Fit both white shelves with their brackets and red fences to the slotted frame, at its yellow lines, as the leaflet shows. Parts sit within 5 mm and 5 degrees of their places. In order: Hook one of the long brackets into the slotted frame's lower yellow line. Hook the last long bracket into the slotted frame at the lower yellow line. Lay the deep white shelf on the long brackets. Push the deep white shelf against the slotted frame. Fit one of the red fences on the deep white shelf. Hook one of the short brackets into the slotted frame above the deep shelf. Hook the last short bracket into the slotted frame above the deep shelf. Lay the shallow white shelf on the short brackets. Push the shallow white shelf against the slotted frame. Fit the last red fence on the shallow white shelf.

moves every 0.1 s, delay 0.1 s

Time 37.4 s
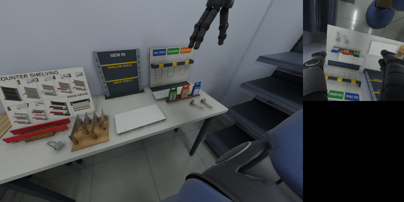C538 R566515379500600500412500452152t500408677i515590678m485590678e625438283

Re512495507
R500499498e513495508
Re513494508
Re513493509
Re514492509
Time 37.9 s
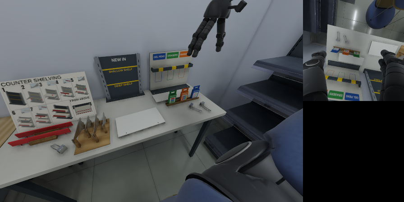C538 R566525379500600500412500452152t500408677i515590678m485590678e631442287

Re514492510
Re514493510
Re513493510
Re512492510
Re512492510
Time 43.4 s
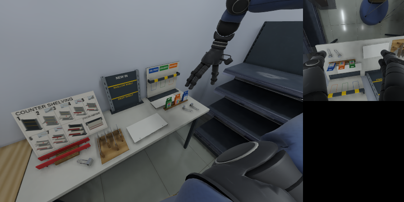C538 R574566378489599499408489463152t500408677i515590678m485590678e658473297

R504510497499503504500
R503511497499503504500
R502512497499503504500
R501512497499502504500e514524502
R500513497499502504500e514526503
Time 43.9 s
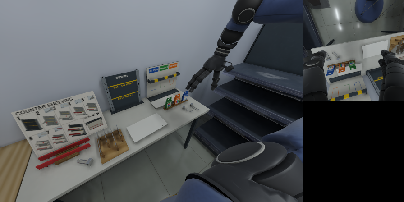C538 R576573377481598498407481468152t500408677i515590678m485590678e665485296

R500514497498503504500e513526503
R499514497498503504500e512527503
R497514497498502504500e512527503
R495515497498502504500e511528504
R493516497498502504500e511529505
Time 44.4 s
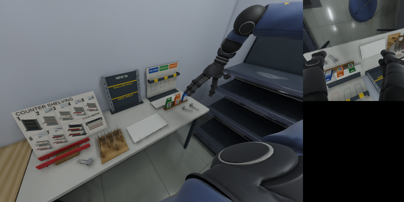C538 R575582376472596496408472473152t500408677i515590678m485590678e672499298

R492516498498501504500e509528507
R490516498498501504500e508527507
R488516497498501504500e508529507
R487515497498501504500e506528508
R485515497498501504500e505528509
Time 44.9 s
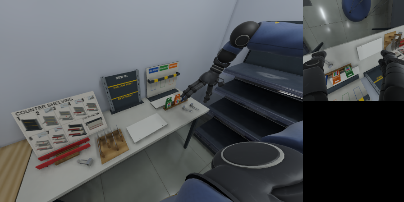C538 R570592375464593493410464477152t500408677i515590678m485590678e677515302

R484515497498500504500e503528511
R482515498498500504500e502527512
R480514497497500504500e500524513
R479513496497499504500e498523514
R478513496498499503500e497523515
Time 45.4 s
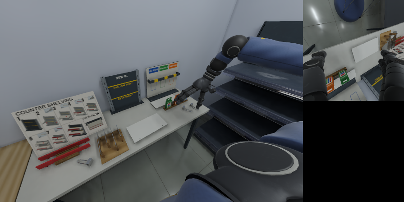C538 R560601374457589488413455479152t500408677i515590678m485590678e678531310

R476512497498498503500e497523517
R475511496498498503500e494522518
R475510496498498503500e492521518
R474509495498498502500e492518519
R473509495499498502500e492515518
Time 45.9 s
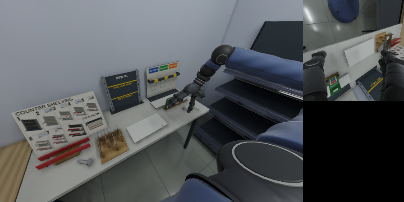C538 R547608373453586483416450478152t500408677i515590678m485590678e674545321

R472508495499497502500
R473506494498497501500
R473506494498497501500
R472505494499497501500
R473504493500496500500e486507521
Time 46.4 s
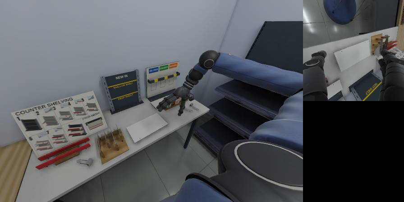C538 R532612370452585477419447475152t500408677i515590678m485590678e667553334

R473503492500496500500
R473502492500496500500
R474503492500496499500e484500521
R476501493500497499500e485493518
R473499491501496498500e479492523
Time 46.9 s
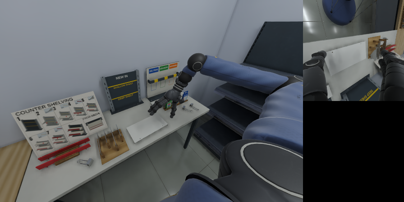C538 R519615367454585474420447470152t500408677i515590678m485590678e658558347

R470499490501495497500e474491528
R472500491501496497500e476490524
R478500492501497498500e482492517
R482499492502496498500e483491516
R483499492502496498500e482490515
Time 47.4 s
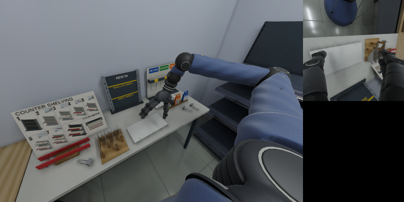C538 R506616363460587472420452464152t500408677i515590678m485590678e646553360

R483499493502497497500e482490516
R485499493502497497500e482489514
R486499494502497496500e482486514
R487498494503497496500e482484513
R489498494503498496500e483486511
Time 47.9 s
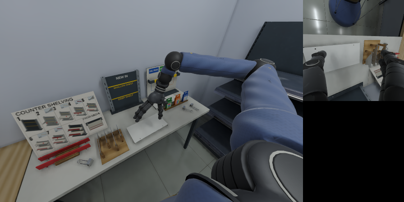C538 R498616360467591473420458457152t500408677i515590678m485590678e634545370

R490497495503498497500e485485509
R491499496503498497500e485486508
R492498496503498496500e484483508
R493498496503498496500e485481506
R494497497504498496500e486483506
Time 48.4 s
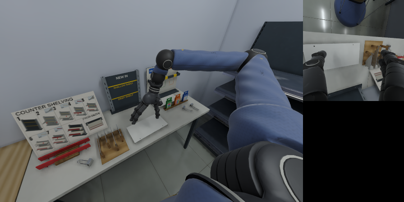C538 R493616359475594477419466452152t500408677i515590678m485590678e624536376

R495497498504498496500e487482505
R496498499503499496500e488483504
R497498499503499496500e489484503
R497497499504499497500e489485502
R498497499504499497500e490484501
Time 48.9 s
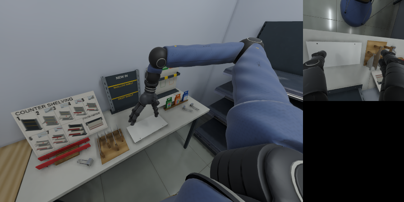C538 R491615359482597482419475447152t500408677i515590678m485590678e615526379

R499497500503500496500e490484501
R499497500503500497500e490486500
R499497500503499497500e492486500
R500497500503499497500
R500497501503500497500e493488499
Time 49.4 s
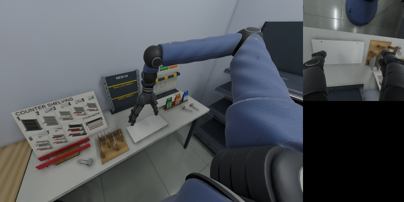C538 R491614360488599488418483445152t500408677i515590678m485590678e608516380

R500497501503500497500
R500497500503500498500e494488498
R500497500503500498500e496489498
R501497501502500498500e497491498
R501498500502500498500e497493499
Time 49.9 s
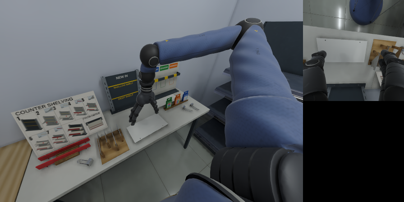C538 R492613361492599493417490445152t500408677i515590678m485590678e604509380

R500497500e498494498
R500498500502500499500e499496499
R501498500e499497498
R500498499501500499500
R500498499
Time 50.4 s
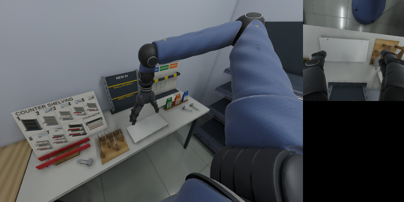C538 R492613362495600495417493444152t500408677i515590678m485590678e601504379

hold
hold
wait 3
R499497497
hold
hold
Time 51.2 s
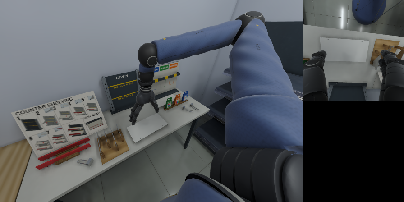C538 R492613361495600496417493444152t500408677i515590678m485590678e601504379

hold
R499494498t500507500i500493500m500493500e500494496
R497490498t500512500i500488500m500488500e499486494
R494486497501500500500t500511500i500489500m500489500e496480492
R490485496t500509499i500490499m500490499
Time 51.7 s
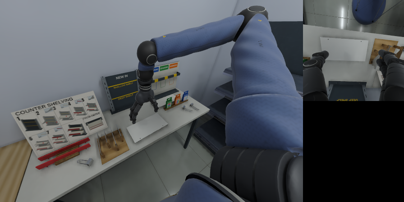C538 R491610361495600496417494444141t500417677i515581679m485581679e600500377

R485485494501500500500t500507499i500489499m500489499
R481486493t500506500i500489500m500489500
R476488492501501499500t500506500i500488500m500488500
R473492491t500507500i500487500m500487500e472488503
R471496490502500500500t500508500i500488500m500488500e471490504
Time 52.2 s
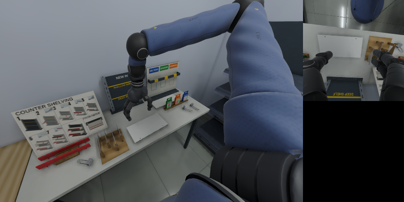C538 R481603358496600498417495445114t500428677i515565678m485565678e590491377

R472498490t500508500i500488500m500488500e472494505
R472501490501500501500t500508500i500488500m500488500e471497505
R472504491501501501500t500509500i500488500m500488500
R472504491t500510500i500488500m500488500
R472505490501500500500t500510500i500488500m500488500
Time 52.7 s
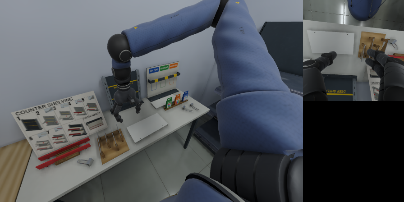C538 R464604353496600500416496446080t500442677i515545678m485545678e568487380

R472506490502500500500t500510500i500488500m500488500e467499503
R472506490t500511500i500488500m500488500e468499502
R472506490501500501500t500512500i500488500m500488500e469502502
R473508491502501501500t500512500i500488500m500488500
R473508491t500512500i500488500m500488500
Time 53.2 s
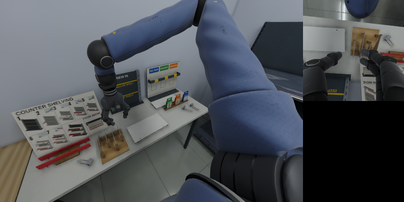C538 R451608349496600502416498446050t500457677i515529678m485529678e552486381

R473507490501500500500t500512500i500490500m500490500
R472508490501500500500t500512500i500495500m500495500
R473509491t500512500i500496500m500496500e469504498
R473509491502500501500t500512500i500498500m500498500
R474509490t500505498i500494498m500494498
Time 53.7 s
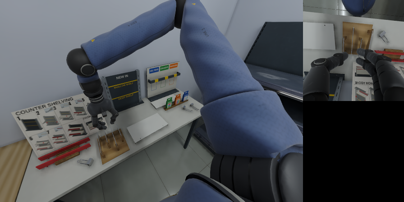C538 R436614345496600504416499446021t500475677i515518678m485518678e533487380

R474511491501501500500t500503500i500499500m500499500
R474512492501501500500t500504499i500497499m500497499
R476514491t500511497i500494498m500494498
R478516491502500501500t500501500i500501500m500501500e473510497
R483517494t500499501i500503501m500503501e478510498
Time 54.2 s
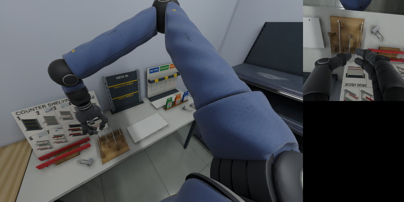C538 R422621341497600506415501447005t500485675i515512677m485512677e516492379

R487517495
R494516496
R498515498
R499511499
R499508499
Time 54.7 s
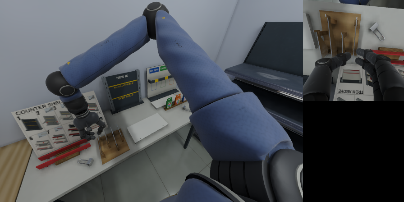C538 R418630340496600507415501447012t500482676i515516678m485516678e507497379

hold
R500500498
hold
hold
hold
R498507501
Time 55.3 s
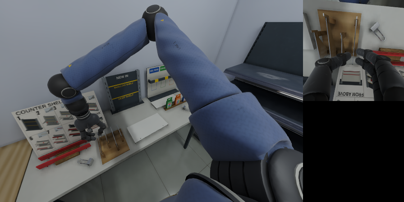C538 R418632340496600508415500447012t500482676i515516678m485516678e506499380

R498515502500501500500e495511503
R498519502e494513503
R498519501
R499517500
R500513499
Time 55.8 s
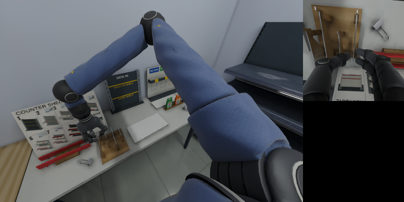C538 R417640341496600507415500448012t500482676i515516678m485516678e504504381

R500507499
R500502499
hold
Rt500504500i500496500m500496500
Ri500495500m500495500
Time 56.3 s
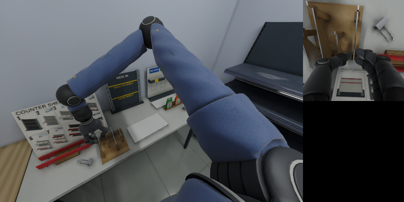C538 R417644341496600507415500448012t500482676i515516678m485516678e503507382

Rt500504500
Rt500504500i500495500m500495500
Rt500504500i500495500m500495500
Rt500504500i500495500m500495500
Rt500503499i500497499m500497499
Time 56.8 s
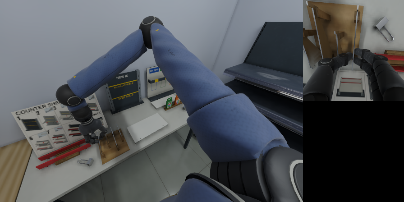C538 R417644341496600507415500448000t500488677i515510679m485510679e503507382

Rt500512494i500491495m500491495
Rt500520489i500484492m500485492
Rt500522487i500482491m500483491
Rm500483492
Rt500521489
hold
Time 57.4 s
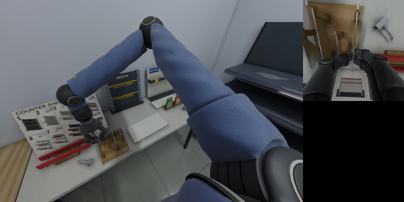C538 R417644341496600507415500448000t500490675i515509678m485509677e503507382

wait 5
R500489499
R500477500
R501466502e511478495
R502460507e517474495
R505459518e526478499
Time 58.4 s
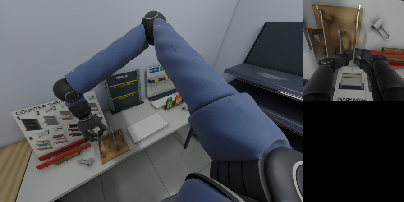C538 R417636342496600508415500448000t500490675i515509678m485508677e506501380

R508464529499500500500e534484503
R513475538499500501500e538491506
R517486543499500501500e538498509
R518494545499500501500e536504510
R517499546e532507509
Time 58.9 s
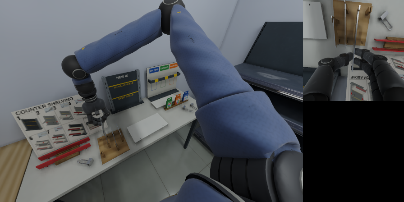C538 R423620359494600506415498448000t500490675i515509678m485508677e524493382

R512503546499499501500e525510508
R506506547e518511508
R501508548500500501500e509513507
R497510547500500501500e502514506
R492508542e496513505
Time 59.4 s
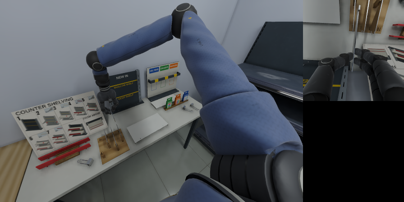C538 R428623386492600504415495447000t500490675i515509678m485508677e536498386

R490505536e492511504
R490501525e491507502
R491499514e492505501
R494499506e494505501
R497499503e497503501
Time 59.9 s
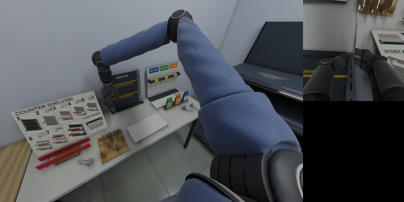C538 R424626404492600503415495447000t500490675i515509678m485508677e533502387

R498498501e498501500
hold
hold
hold
hold
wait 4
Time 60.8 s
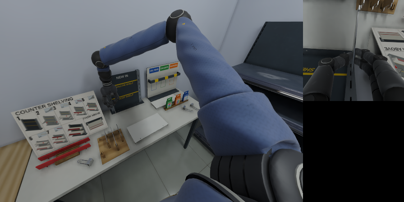C538 R423626405492600504415495447000t500490675i515509678m485508677e532502387

R499499503499499501500
R498499508
R498499508
R497498505500500501500
R497498503
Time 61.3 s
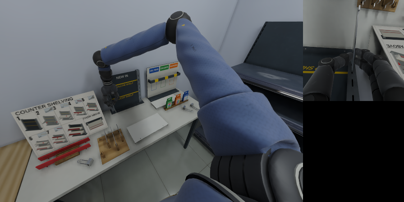C538 R423626408491600502416493446000t500490675i515509678m485508677e532503387

R498498502
R498498500
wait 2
R500498499
hold
R499498500
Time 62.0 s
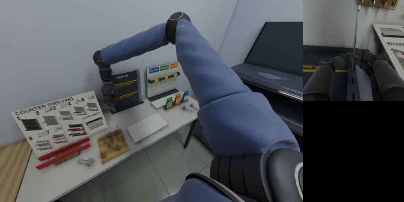C538 R422626409490599502416493446000t500490675i515509678m485508677e532504387

R498498502
R497498502
R497499502t500520490i500481491
R498501501
R500503499
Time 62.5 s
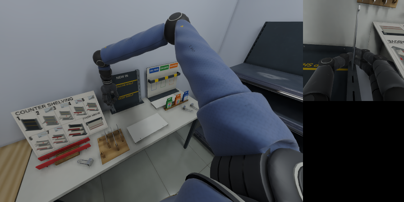C538 R421627411490599502416493446000t500490675i515509678m485508677e531504388

R500505499
R499506499
R499503498501500500500
hold
hold
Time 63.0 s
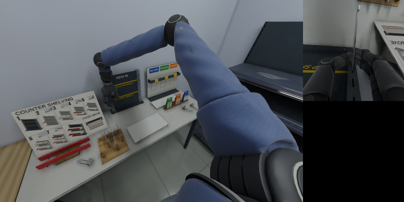C538 R421629411490599503416493446000t500490675i515509678m485508677e531506388

hold
Rt500511495i500491496m500491496
Rt500499500i500499500m500499500
Rt500498500i500501500m500501500
Rt500497500i500503500m500503500
Rt500497500i500504500m500504500
Rt500494500i500507500m500507500
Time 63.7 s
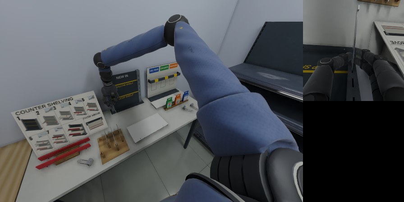C538 R421629411490599503416493446001t500487676i515511678m485510678e531506388

hold
Rm500505500
Ri500502500
hold
hold
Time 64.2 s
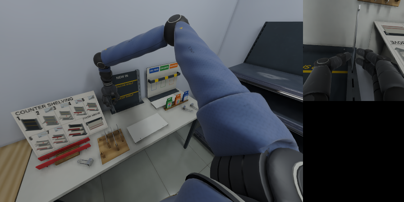C538 R421629411490599503416493446014t500481676i515518678m485518678e531506388

hold
R500489499
R500477498t500499500m500501500e501489496
R503466495t500502500i500498500m500498500e505481493
R508461489t500501500i500499500m500499500e509478492
R515466476500500499500t500503499i500497499m500498499
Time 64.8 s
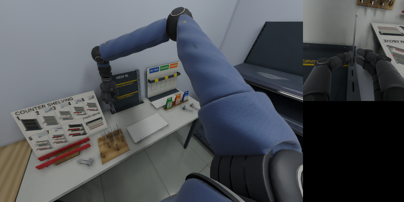C538 R422618409490599503416493446013t500481676i515517678m485517678e533500386

R519476464501501498500t500499500i500500501m500501500
R518489455t500499501i500501501m500500501
R514500450501500498500t500499501i500501500e507495498
R510508449e498497498
R507513448500501498500e493501500
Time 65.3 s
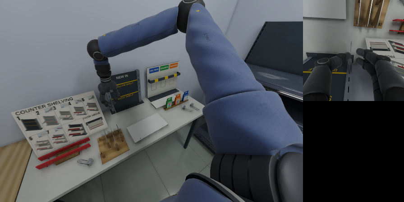C538 R431611388492599506415496447013t500481676i515517678m485517678e541492383

R506517449500501498500
R506519451500500498500
R505521453501500498500e483508502
R505524455501501498500e479509502
R504529463e480515504
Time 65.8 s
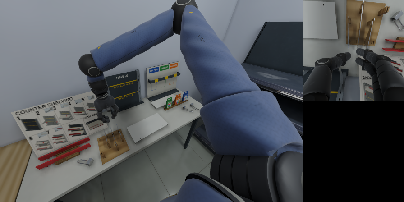C538 R434622362495600508415500448013t500482676i515517678m485517678e534493383

R503531474e483518505
R501526486e489519506
R500519495
R500510498
hold
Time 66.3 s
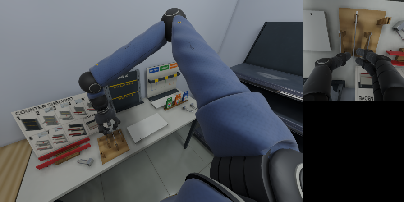C538 R435637352496600508414500448013t500482676i515517678m485517678e526501386

hold
hold
hold
R500507500
R500514499
